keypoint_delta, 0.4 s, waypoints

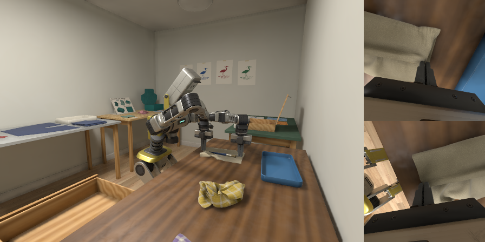R 142 376 1141, 0 100 0, 88 0 -47, 2. L 345 376 1028, 0 100 -1, 88 -1 -47, 2. Base. Camera 1203, 0 17 99, 100 0 0

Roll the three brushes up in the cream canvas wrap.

R499501501482499508517499489 L500502498518500493482500511 B499500500
